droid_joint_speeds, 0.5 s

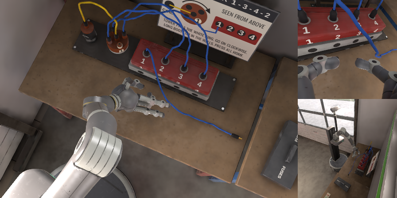R joints 15 42 33 128 67 -64 59, 651 24 133, 72 -30 -63, -20 -95 22, 31, tips 0 -28 158, 30 125 157, 0 26 160, -30 122 160. Torso joints 802. Base. Camera 360 -190 1507, 19 13 -97, 58 -81 0

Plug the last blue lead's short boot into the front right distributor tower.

[0.65, -0.11, -0.20, 0.07, -1.31, 0.86, -0.71, 0.80, 0.000, 0.000, 0.000, 0.000, 0.000, 0.000, 0.000, 0.000, 0.000, 0.000, 0.000, 0.000, 0.000, 0.000, 0.000, 0.000]
